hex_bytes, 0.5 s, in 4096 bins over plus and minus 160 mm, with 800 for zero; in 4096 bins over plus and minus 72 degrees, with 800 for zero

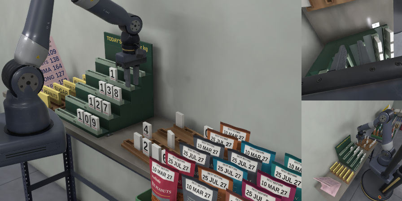R -82 566 1616, -1 100 2, -76 1 -65, 27. Base. Camera 762, -1 37 93, 100 2 0

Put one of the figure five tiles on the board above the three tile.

D2DA63A087FD80B846C19800800800
